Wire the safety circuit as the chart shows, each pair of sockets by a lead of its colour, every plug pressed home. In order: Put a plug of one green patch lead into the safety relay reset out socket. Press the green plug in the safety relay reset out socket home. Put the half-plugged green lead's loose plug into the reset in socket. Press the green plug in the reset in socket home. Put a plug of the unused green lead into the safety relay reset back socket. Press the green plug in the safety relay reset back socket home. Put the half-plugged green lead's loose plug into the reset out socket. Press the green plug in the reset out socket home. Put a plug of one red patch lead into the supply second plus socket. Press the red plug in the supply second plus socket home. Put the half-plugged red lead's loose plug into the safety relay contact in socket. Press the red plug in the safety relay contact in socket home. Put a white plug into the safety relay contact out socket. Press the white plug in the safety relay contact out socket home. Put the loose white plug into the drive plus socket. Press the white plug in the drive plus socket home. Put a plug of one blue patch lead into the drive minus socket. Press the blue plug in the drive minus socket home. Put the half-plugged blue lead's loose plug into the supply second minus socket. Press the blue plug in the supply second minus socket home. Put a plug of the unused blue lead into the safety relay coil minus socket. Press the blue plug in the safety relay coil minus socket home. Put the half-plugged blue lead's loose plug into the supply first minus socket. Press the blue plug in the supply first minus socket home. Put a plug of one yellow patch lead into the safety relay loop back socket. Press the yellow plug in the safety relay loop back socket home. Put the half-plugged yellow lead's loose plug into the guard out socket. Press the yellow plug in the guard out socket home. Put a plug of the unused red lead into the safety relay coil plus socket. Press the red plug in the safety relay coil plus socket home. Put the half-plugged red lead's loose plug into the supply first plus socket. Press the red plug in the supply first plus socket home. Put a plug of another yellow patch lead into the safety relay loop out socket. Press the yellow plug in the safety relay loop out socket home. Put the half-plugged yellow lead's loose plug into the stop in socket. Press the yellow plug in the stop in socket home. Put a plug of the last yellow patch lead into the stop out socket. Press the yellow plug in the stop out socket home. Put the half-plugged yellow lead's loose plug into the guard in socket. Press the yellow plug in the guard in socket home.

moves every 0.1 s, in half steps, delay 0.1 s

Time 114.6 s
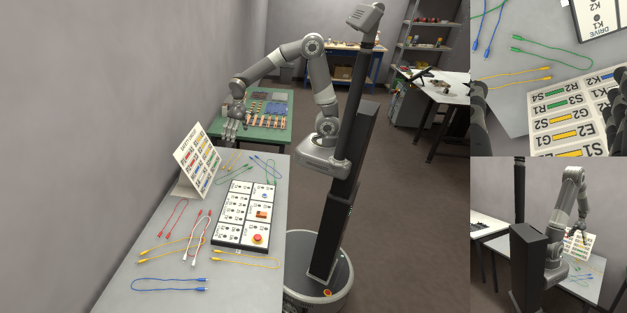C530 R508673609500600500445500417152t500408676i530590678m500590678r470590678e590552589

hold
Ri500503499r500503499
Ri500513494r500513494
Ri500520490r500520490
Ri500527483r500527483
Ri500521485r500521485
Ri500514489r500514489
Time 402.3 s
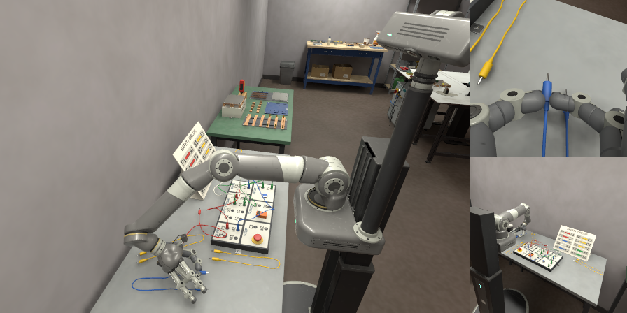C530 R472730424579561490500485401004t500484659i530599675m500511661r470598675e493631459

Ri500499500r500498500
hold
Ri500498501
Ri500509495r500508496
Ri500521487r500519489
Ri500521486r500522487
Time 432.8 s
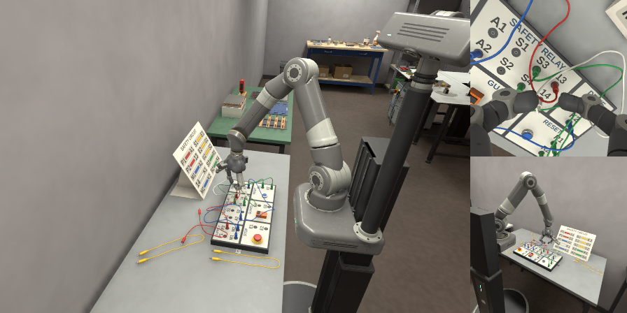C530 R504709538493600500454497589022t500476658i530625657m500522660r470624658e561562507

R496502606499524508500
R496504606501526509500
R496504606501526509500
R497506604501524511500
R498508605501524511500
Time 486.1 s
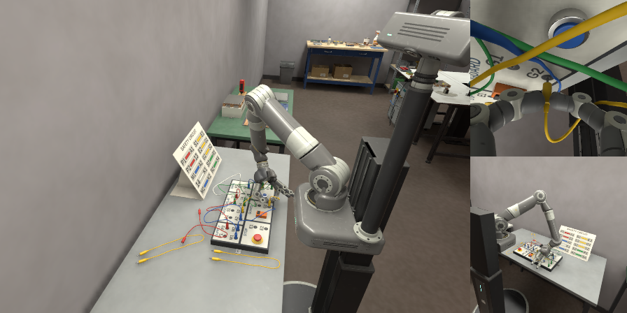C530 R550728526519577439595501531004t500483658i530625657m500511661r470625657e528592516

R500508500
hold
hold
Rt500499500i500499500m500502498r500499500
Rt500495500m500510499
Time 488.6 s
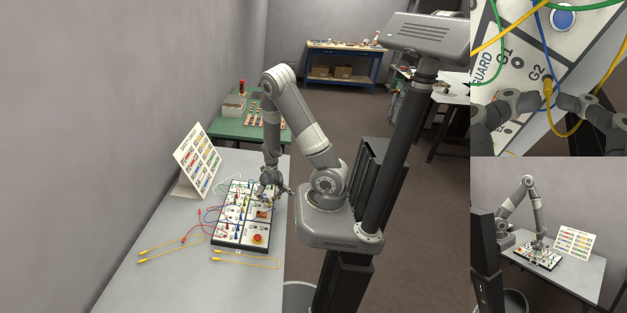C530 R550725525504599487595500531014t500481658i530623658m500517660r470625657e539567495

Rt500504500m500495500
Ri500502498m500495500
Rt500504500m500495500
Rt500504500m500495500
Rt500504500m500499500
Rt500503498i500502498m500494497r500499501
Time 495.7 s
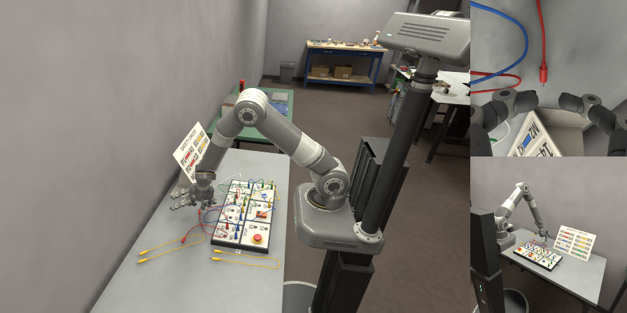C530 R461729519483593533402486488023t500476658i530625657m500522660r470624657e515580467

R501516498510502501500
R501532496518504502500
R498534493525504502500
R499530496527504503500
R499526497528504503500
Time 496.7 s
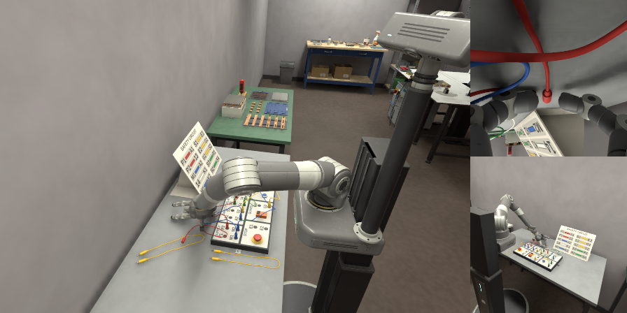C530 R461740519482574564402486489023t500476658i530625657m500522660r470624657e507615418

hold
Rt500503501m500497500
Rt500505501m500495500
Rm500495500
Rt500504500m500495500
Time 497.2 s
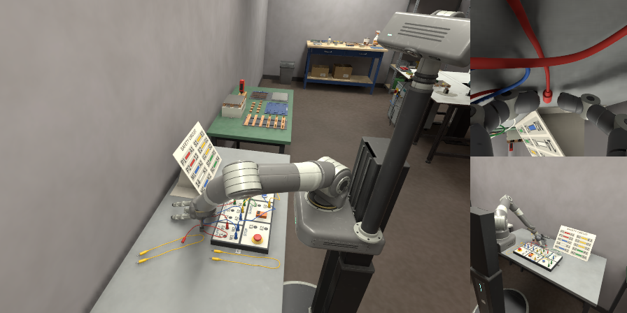C530 R462741519483574565401487489016t500479658i530625657m500519660r470624657e507616417

Rt500504500m500495500
Rm500495500
Rt500504500m500495500
Rt500504500m500495500
Rt500504500m500498500
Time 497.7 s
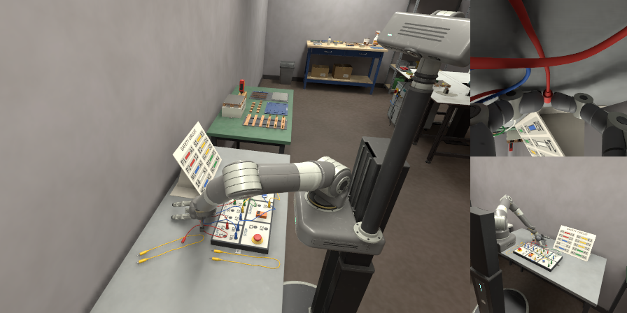C530 R462741519483574565402487489006t500483658i530625657m500512660r470624657e507616417

Rt500502498m500495497r500500501
Rt500511493i500497503m500481488r500496503
Rt500519487i500493506m500469477r500493506
Rt500523484i500492506m500464471r500493506
R498500499i500492506r500492506
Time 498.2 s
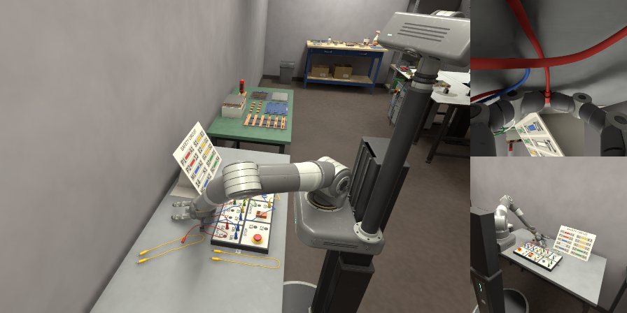C530 R462741519482574565402487489004t500484658i530622660m500511661r470621660e507617417

R500492500t500524483i500492506m500464470r500492506
R500478500t500525482i500492506m500463469r500492505
R500466500t500523484i500492505m500466472r500492505
R500460500t500520487i500492505m500469477r500492505
R500456500t500517489i500492505m500473481r500492505
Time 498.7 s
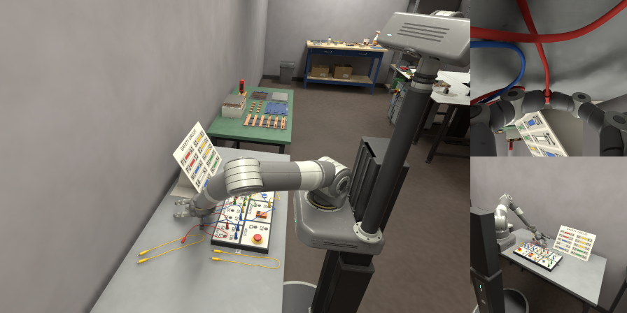C530 R461735519482574565402486489004t500484659i530608669m500511662r470608669e509610417

R500470500t500514492i500492505m500478486r500492505
Rt500513492i500491505m500479487r500491504
R499500502i500495503r500492504
hold
Ri500505497m500479486r500506497
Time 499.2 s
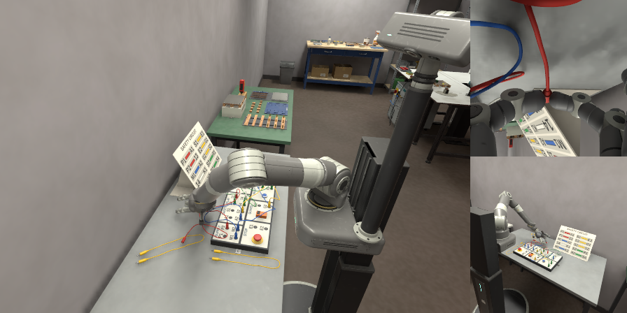C530 R461730519482574565402486489004t500484659i530598675m500511662r470596675e510607417

Ri500517489r500520488
Ri500521486r500522487
Ri500520485r500521486
Ri500514488r500515488
hold
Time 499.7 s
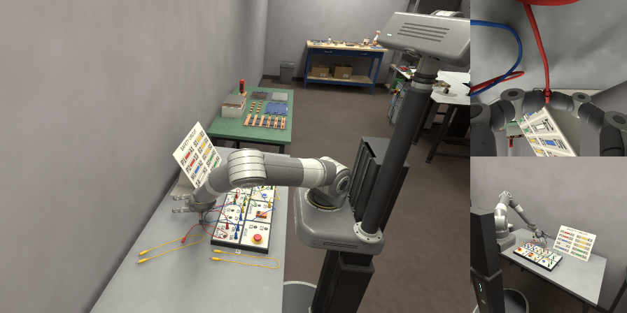C530 R461730519482574565402486489004t500484659i530618663m500511662r470618663e510607417

Rr500504496
hold
hold
hold
R501476498489498496500
R501452498479496495500
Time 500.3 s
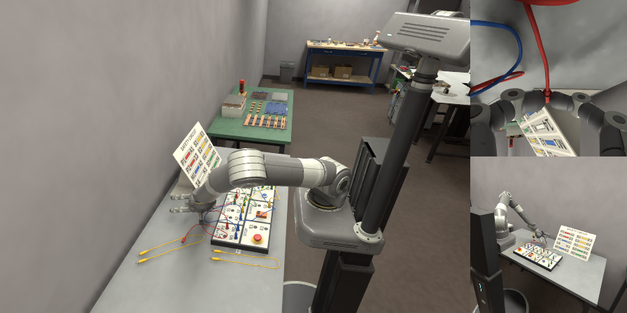C530 R461730519482574565402486489004t500484659i530626655m500511662r470626655e510607417

R499440502474496496500
R499436497472496495500
R495430490472496495500
R494424487473496493500e565410608
R492418485471496492500e570426599
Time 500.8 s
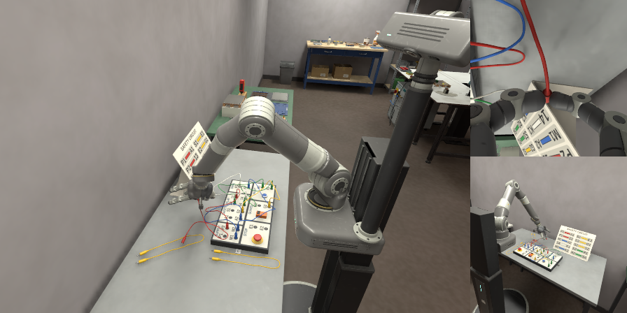C530 R461715517484587546401488488004t500484659i530626655m500511662r470626655e520577447

R492414478466496493500e571436596
R490406473463496492500
R489404469461496491500
R488404466460496493500
R487404464460496493500
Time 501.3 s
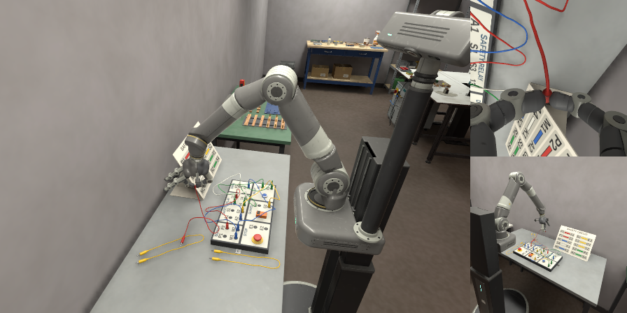C530 R459691510489598517401491487004t500484659i530626655m500511662r470626655e537561469

R487406464461496491500
R485406463461496491500
R486408461459496490500
R487408462460496489500
R489408465461496489500
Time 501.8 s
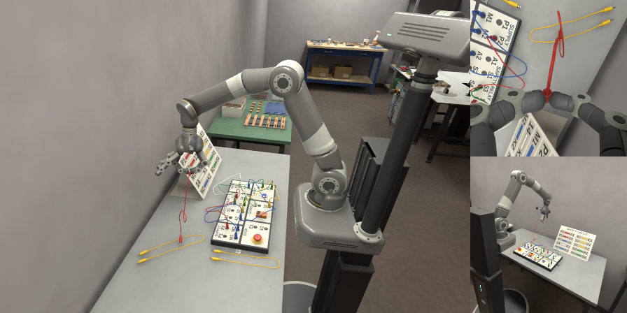C530 R455665499497598482401494485004t500484659i530626655m500511662r470626655e543559477

R486408466461498491500
R488410466459498490500
R489408469460498489500
R489408471461498489500
R490406473461498489500
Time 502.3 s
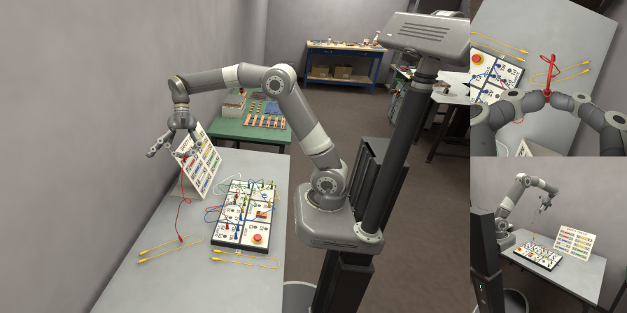C530 R452639489506586449401497484004t500484659i530626655m500511662r470626655e538564485

R491404476461496489500
R492404480465496490500
R494402487479496495500
R498400487
R501404473496498499500e495516521
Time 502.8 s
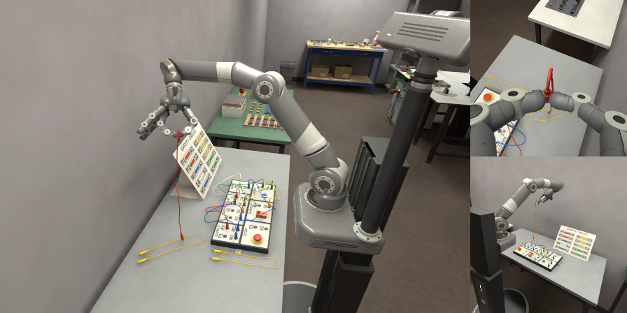C530 R450612483514567427402500481004t500484659i530626655m500511662r470626655e532572494

R501414460e495516521
R500438468e494512513
R502458475e492508510
R501466477498498499500e492514512
R501468479e488518517
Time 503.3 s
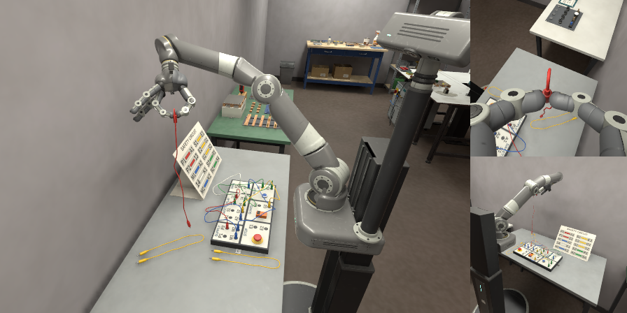C530 R451591475515566427402500480004t500484659i530626655m500511662r470626655e530575498

R500468475e489516513
R503466467e487512508
R503470454498498499500e492506499
R501484441e503490491
R501494429499498502500e513478485
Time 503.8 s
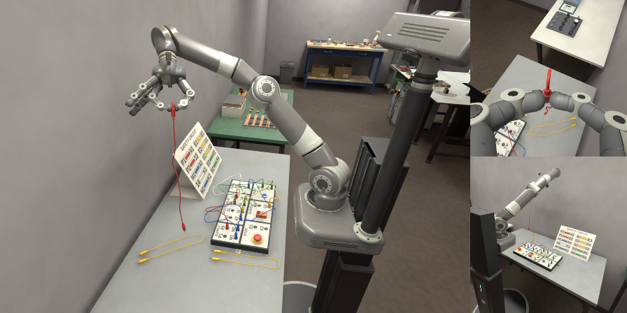C530 R451582464517566427402500478004t500484659i530626655m500511662r470626655e528578500

R504496419499498502500e518474483
R505500423
R501504439498498499500
R501512454
R499526460
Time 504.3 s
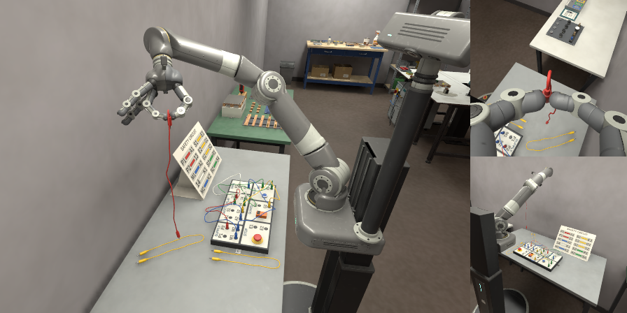C530 R452582446518566427403500476004t500484659i530626655m500511662r470626655e531573496

R503542459499500502500
R503558459
R500572462500498500500
R499582472
R505588491
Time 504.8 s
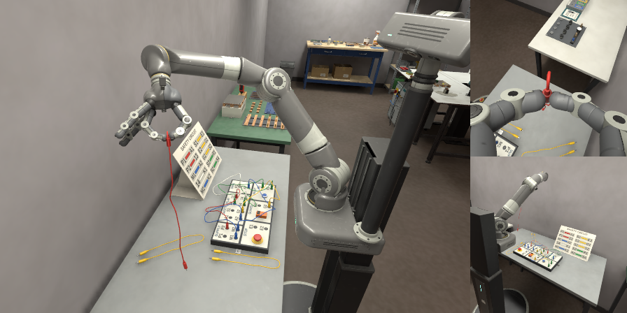C530 R452596434519566427403500475004t500484659i530626655m500511662r470626655e535570496

R517590518499498502500
R525590538
R527588545502500501500
R528584547
R532580549502498501500
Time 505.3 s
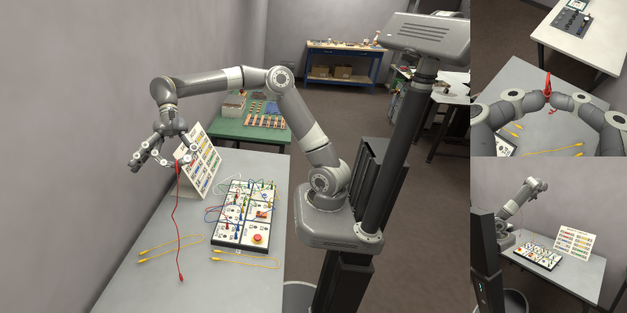C530 R457621439520565427404500474004t500484659i530626655m500511662r470626655e541570503

R535578554
R536576556500498500500
R538574557
R538572557503498499500
R539570560503496499500
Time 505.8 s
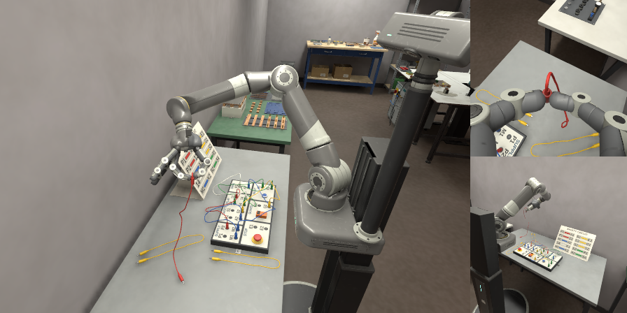C530 R467643454520565427404499472004t500484659i530626655m500511662r470626655e547571512

R539570560
R538570561
R540570562500498500500
R541570560
R539570560502498501500
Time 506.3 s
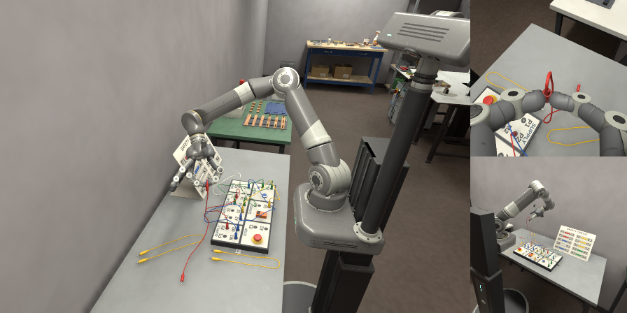C530 R479665473522565427404500470004t500484659i530626655m500511662r470626655e553577523

R539568560
R539570560503498499500
R537572559
R537574559500496500500
R538576557
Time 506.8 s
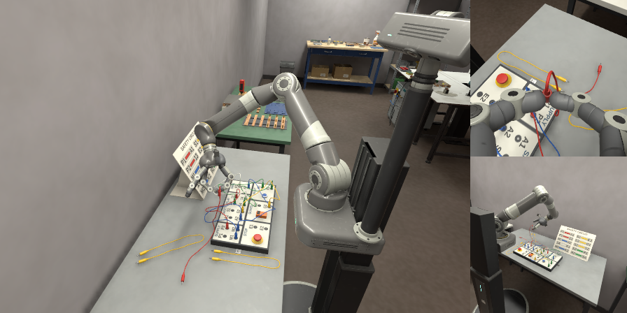C530 R488683488523566428405500469004t500484659i530626655m500511662r470626655e555584530

R535576552
R530580548503498499500
R528586543e497552533
R523588533502498501500
R515584524
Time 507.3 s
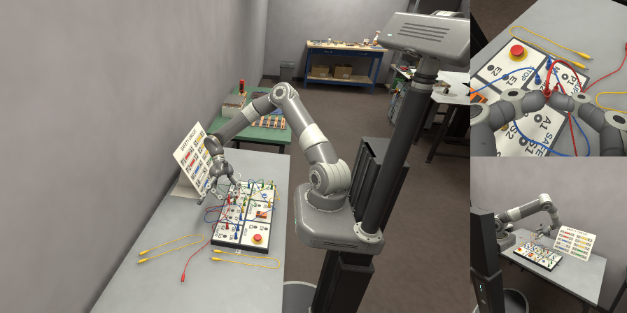C530 R498706502525565428406500467004t500484659i530626655m500511662r470626655e555597540

R507574511502498501500
R501558503
R502536501
R502514501
R500502500
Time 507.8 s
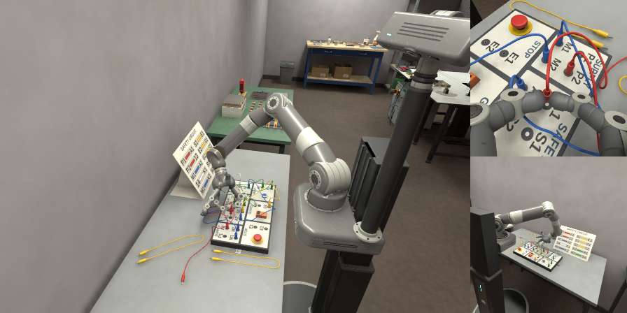C530 R500724505526565429406500466004t500484659i530626655m500511662r470626655e552609544

hold
hold
R498502499
R498506499
R498510499500502500500
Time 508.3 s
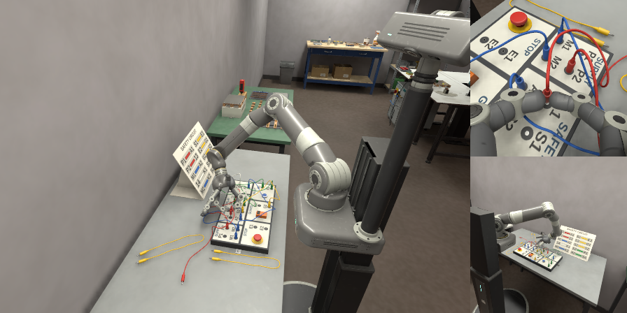C530 R500725505526566429406500466004t500484659i530626655m500511662r470626655e552609544

R498512499
R500512500
R500510500
R500510500
R500510500
